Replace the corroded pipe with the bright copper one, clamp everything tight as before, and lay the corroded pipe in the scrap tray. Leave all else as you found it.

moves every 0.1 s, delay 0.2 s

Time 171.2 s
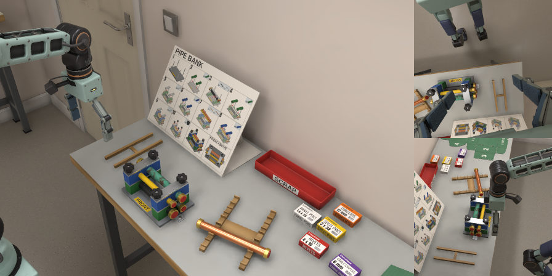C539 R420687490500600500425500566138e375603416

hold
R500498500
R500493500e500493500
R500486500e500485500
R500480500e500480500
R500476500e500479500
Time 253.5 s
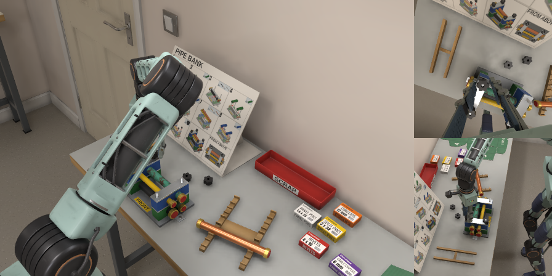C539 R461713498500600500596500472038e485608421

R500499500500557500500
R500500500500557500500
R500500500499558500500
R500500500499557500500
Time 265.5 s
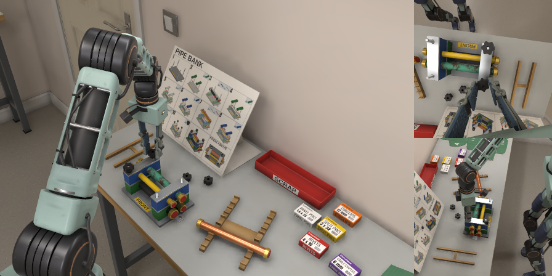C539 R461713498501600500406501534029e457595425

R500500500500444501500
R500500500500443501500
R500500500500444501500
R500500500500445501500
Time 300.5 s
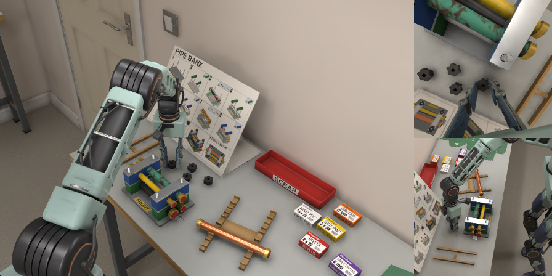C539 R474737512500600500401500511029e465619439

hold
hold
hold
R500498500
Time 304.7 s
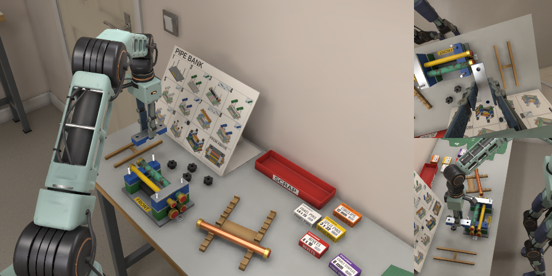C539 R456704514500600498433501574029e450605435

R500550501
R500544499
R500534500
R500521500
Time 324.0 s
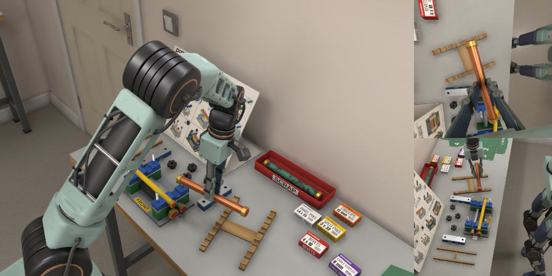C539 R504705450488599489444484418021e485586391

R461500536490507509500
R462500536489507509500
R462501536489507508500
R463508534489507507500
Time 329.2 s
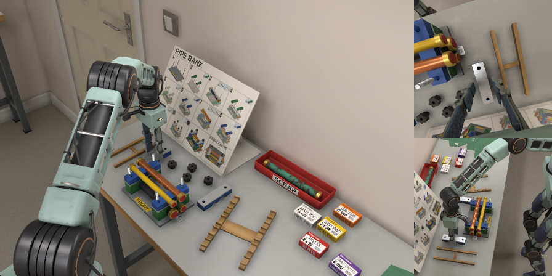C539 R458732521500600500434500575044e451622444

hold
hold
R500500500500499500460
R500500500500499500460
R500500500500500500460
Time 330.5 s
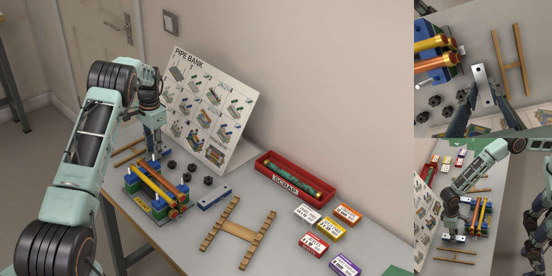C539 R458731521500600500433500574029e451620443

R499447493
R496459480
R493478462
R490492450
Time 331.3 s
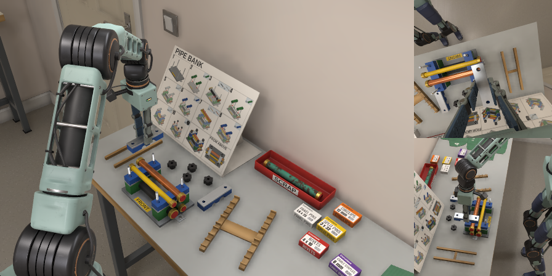C539 R454702500500600501433499574029e448591422

R499507491
hold
hold
hold
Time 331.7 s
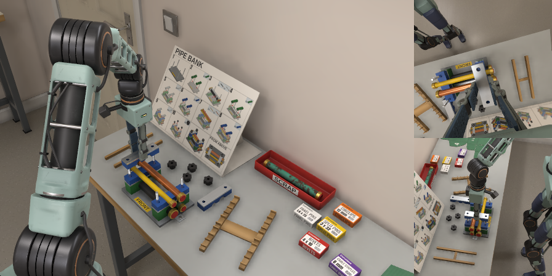C539 R452706490500600500433500574029e448586418

R499501501500501500500
R498503501
R499507501
R500509500
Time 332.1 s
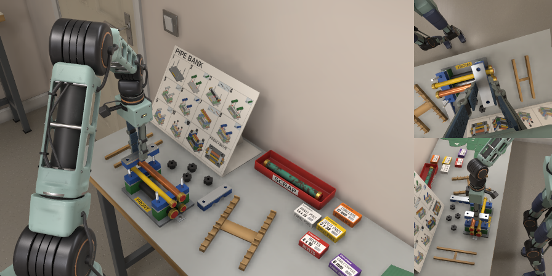C539 R452707490500600500434500575029e448587418

R500506500
hold
hold
R500508500
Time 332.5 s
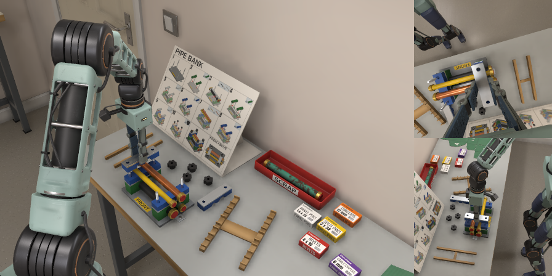C539 R452710490500600500434500575029e448588419

R500516500
R500517500
R500513500
R500509500
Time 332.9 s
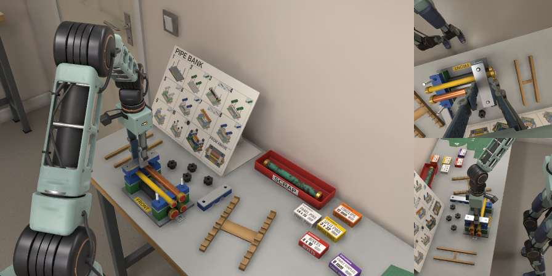C539 R452714490500600500434500575029e448589421

R500506500
hold
hold
R500500500
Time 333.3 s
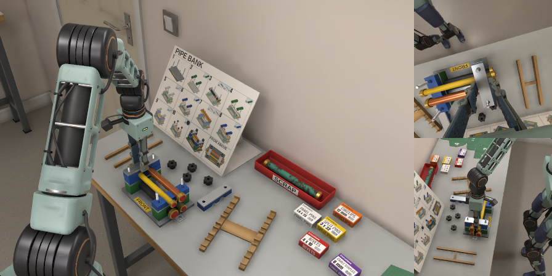C539 R452718490500600500434500575029e448591423

hold
R500500500500500500515
hold
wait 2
R501497500
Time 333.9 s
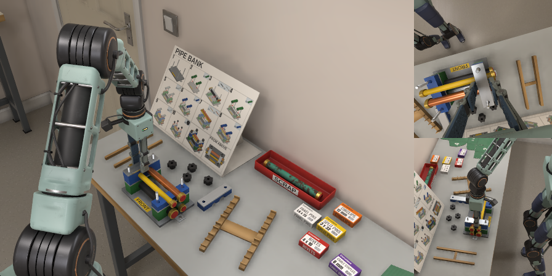C539 R452718490500600500434500575038e448591423

R501483500
R505469499
R521468494
R538477490
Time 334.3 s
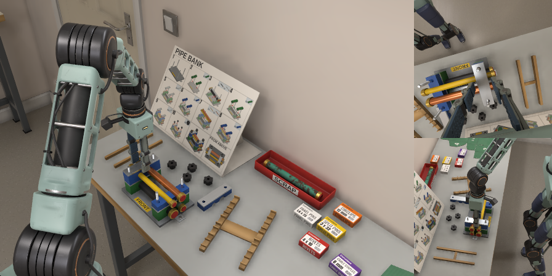C539 R452715490500600500434500575044e448590422

R548489488
R552497487
R554500486
R553500486
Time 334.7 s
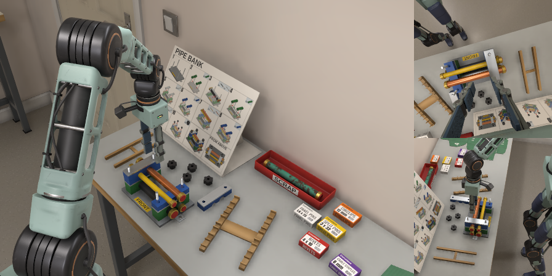C539 R466705487500600500434500575044e453586415

R553500486
R552502487
R550509487
R544519488
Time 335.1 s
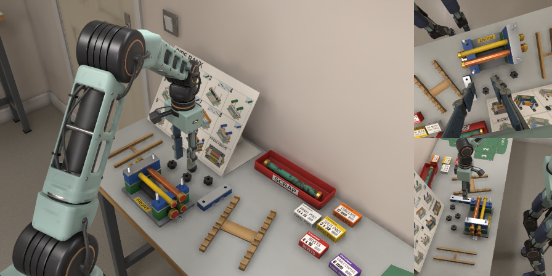C539 R489705480500600500434500575044e463586412

R528534493
R511545498e518520513
R501544500
R499534500
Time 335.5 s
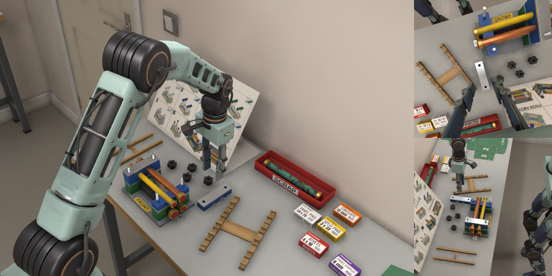C539 R508713475499600500434500575044e472592414

R499519500
hold
hold
hold
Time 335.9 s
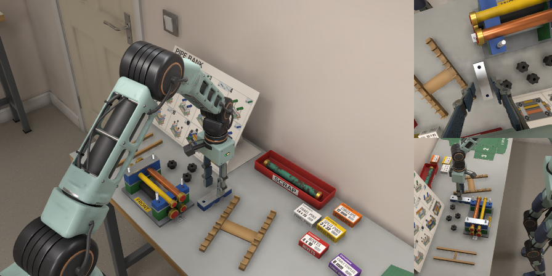C539 R508728475500600499434500575044e477599419

R500508500
R500515500
R499516500
R499513500
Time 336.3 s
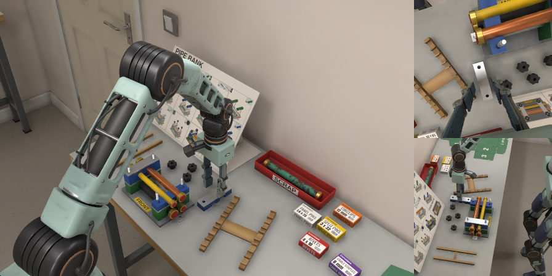C539 R508729475500600500434500575044e477600419

R500507500
hold
hold
hold
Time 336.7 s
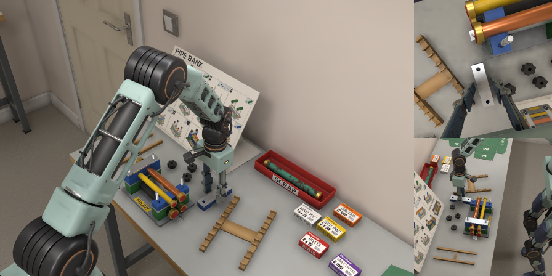C539 R508735475500600500434500575044e478603422

R500500500500500500460
R500500500500500500460
R500500500500500500460
R500500500500500500461
hold
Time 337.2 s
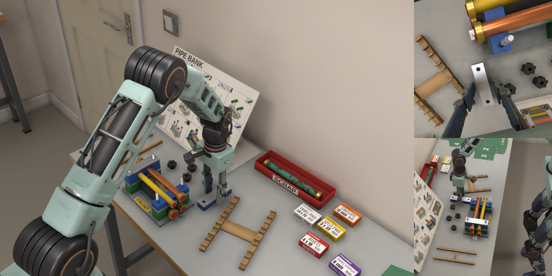C539 R508735475500600500434500575039e478603422

hold
R500493500
R500479500
R500464500
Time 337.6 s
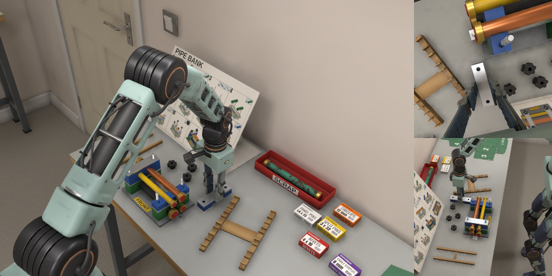C539 R508735475500600500434500575029e478603422

R500455500
R500452500
R499451500
R490458496
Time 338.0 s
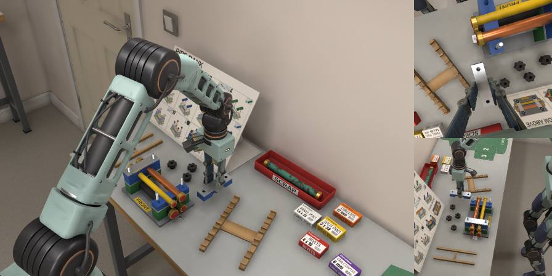C539 R508721475500600500434500575029e475595416

R475471491
R463483488
R456492486
R455499484
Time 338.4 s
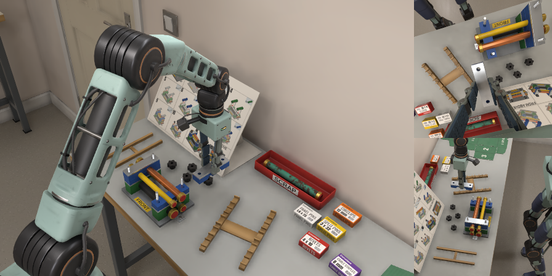C539 R503704473500600500434500575029e468586409

R456501484
R463504487
R472511490
R484513494
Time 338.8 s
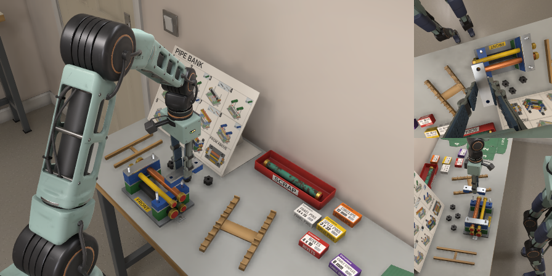C539 R483702467500600500434500575029e458578402

R494507498
hold
hold
R500499500
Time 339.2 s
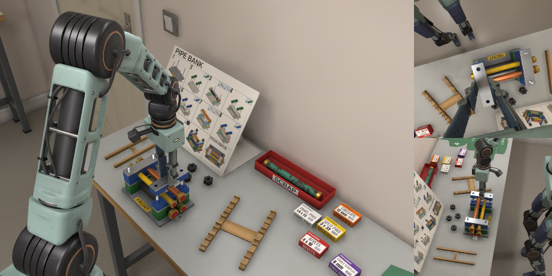C539 R475707464500600500434500575029e455578402

R500501500
R500507500
R500510500
R500506500
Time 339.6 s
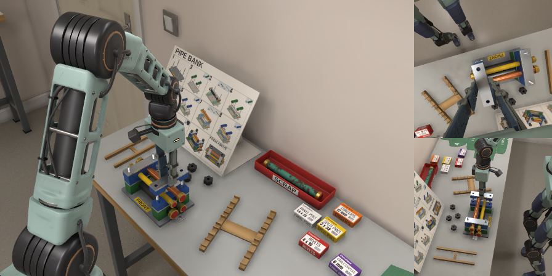C539 R475707464500600500434500575029e456578402

hold
hold
hold
R500508500
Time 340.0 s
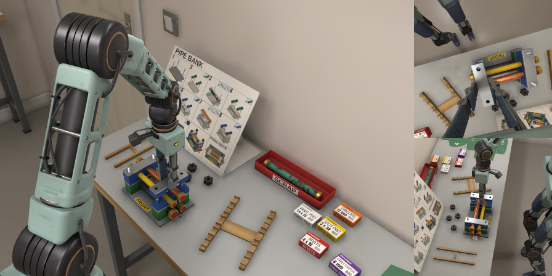C539 R475709464500600500434500575029e456579404

R500515500
R500517500
R500513500
R500510500
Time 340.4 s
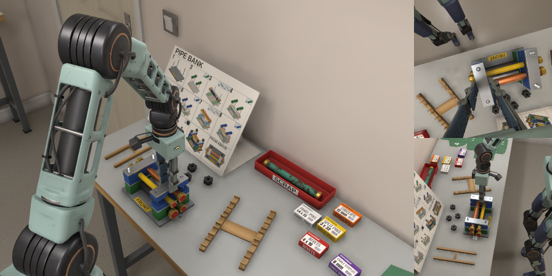C539 R475714464500600500434500575029e457580406

R500506500
R500502500
hold
R500500499
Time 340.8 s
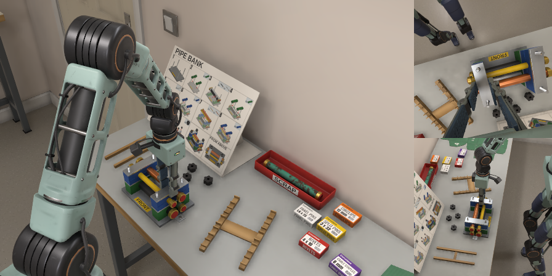C539 R475718464500600500434500575029e458582408

hold
R500500500500500500515
hold
hold
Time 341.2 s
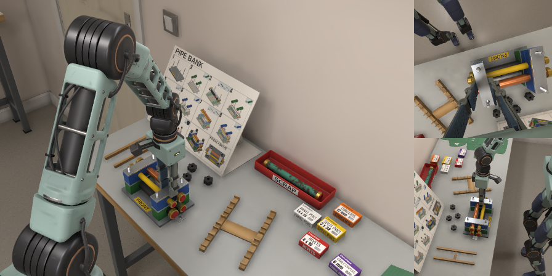C539 R475718464500600500434500575029e458582408

hold
R500498500500499500500
R500485500500498500500
R501472503500496500500
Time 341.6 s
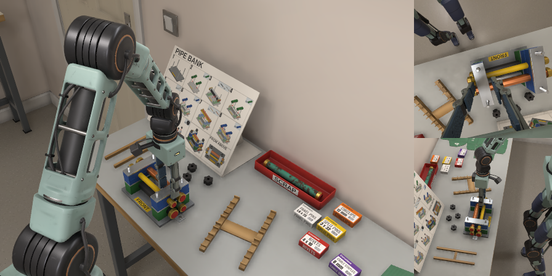C539 R475718464500600500434500575044e458582408

R505468514500491500500
R509472527500486500500
R513484538500485500500
R516495545500486500500
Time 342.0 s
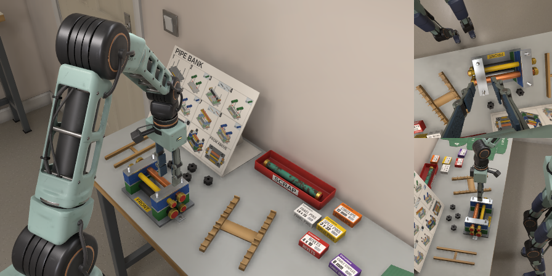C539 R477706468500600500426500568044e457579404

R516501547500487500500
R516505545500487500500
R512519536501486500500
R508534525501485500500
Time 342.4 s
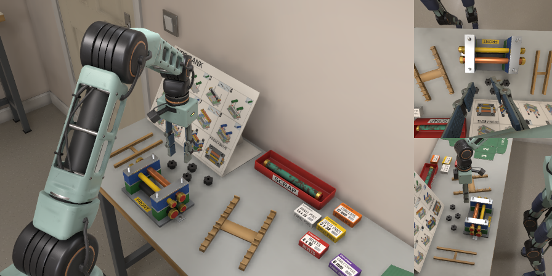C539 R483704485500600500415500552044e462587414

R504542513501486500500
R502544504501488500500
R500540499501490500500
R499531499501492499500
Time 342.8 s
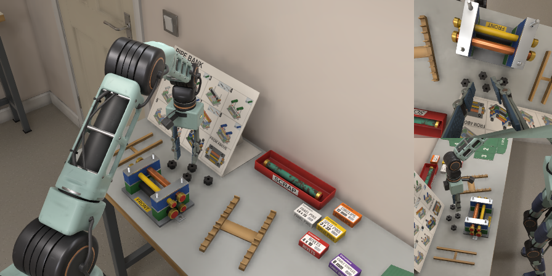C539 R487716497500600499406500533044e468600425

R499516500
R499505500501499500500
hold
hold
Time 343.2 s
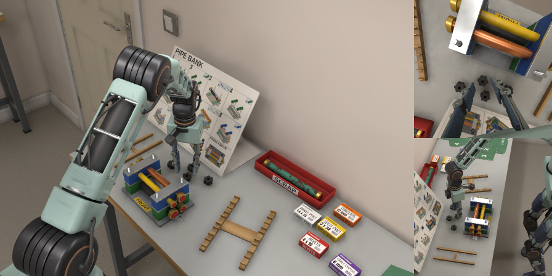C539 R486730497500600500402500522044e471606429

R500507500
R500515499
R500517499
R500514499
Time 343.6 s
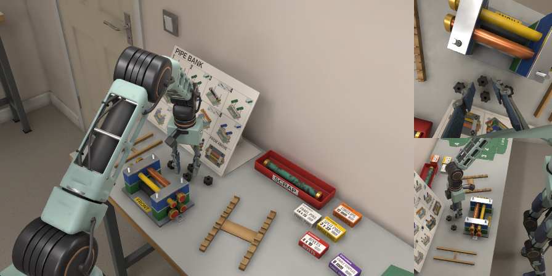C539 R486732497500600500402500522044e471607429

R501507500
hold
R500500500
hold
